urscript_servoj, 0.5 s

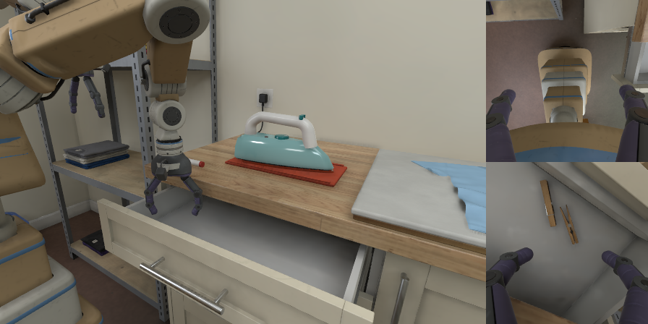R joints -42 125 24 134 -55 0 35, 272 -380 843, 1 0 -100, -49 87 0, 86, tips 0 -51 145, 0 52 146. L joints 149 -13 -108 91 -52 54 -65, 283 -28 1057, 0 0 -100, 0 -100 0, 126, tips 0 75 146, 0 -74 147. Torso joints 443. Camera -129 -823 1156, 81 50 -31, 53 -85 2
servoj([-0.7367, 2.1788, 0.4199, 2.3416, -0.9584, 0.0056, 0.6126]) # right
rq_move(81) # right
set_thumb([0.000, -0.051, 0.145]) # right
set_index([0.000, 0.052, 0.146]) # right
servoj([2.6058, -0.2308, -1.8852, 1.5856, -0.8997, 0.9481, -1.1414]) # left
rq_move(0) # left
set_thumb([0.000, 0.075, 0.146]) # left
set_index([0.000, -0.074, 0.147]) # left
set_torso([0.443])

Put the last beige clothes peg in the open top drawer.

servoj([-0.2515, 2.1850, 0.4709, 2.4062, -1.1780, 0.4575, 0.6468]) # right
rq_move(53) # right
set_thumb([0.000, -0.058, 0.146]) # right
set_index([0.000, 0.057, 0.146]) # right
servoj([2.6040, -0.2315, -1.8858, 1.5862, -0.8990, 0.9455, -1.1407]) # left
